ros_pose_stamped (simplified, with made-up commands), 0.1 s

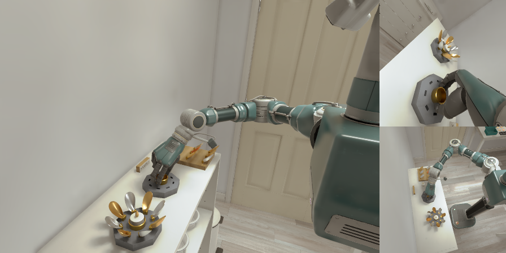R 532 -81 42, 33 -1 -95, 8 100 2, 37, tips 15 20 124, 24 72 126, 6 72 126, -10 43 56, -22 42 51. Camera 192 500 490, 37 -86 -36, -91 -41 6
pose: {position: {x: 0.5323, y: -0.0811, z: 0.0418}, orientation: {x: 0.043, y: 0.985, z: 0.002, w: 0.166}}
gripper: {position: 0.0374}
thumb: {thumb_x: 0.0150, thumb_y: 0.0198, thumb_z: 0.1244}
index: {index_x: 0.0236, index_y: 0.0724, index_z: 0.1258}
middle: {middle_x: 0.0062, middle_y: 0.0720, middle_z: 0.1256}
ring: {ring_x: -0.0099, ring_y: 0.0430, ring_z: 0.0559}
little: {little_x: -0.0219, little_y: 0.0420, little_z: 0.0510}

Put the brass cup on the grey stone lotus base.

pose: {position: {x: 0.5335, y: -0.0811, z: 0.0405}, orientation: {x: 0.040, y: 0.988, z: 0.004, w: 0.149}}
gripper: {position: 0.0229}
thumb: {thumb_x: 0.0161, thumb_y: 0.0347, thumb_z: 0.1216}
index: {index_x: 0.0227, index_y: 0.0644, index_z: 0.1244}
middle: {middle_x: 0.0061, middle_y: 0.0645, middle_z: 0.1235}
ring: {ring_x: -0.0102, ring_y: 0.0424, ring_z: 0.0561}
little: {little_x: -0.0214, little_y: 0.0416, little_z: 0.0510}
